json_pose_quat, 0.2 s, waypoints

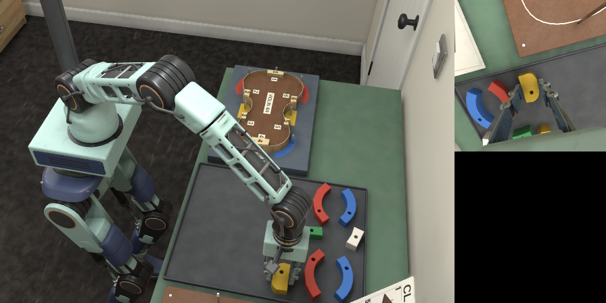R 588 -265 45, 0 0 -100, -100 -1 0, 41. Base. Camera 578 -859 1150, -14 65 -75, 98 20 0
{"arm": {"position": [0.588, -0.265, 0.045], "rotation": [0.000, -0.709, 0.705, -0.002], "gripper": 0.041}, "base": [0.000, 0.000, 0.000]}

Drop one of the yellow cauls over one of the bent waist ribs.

{"arm": {"gripper": 0.030}}
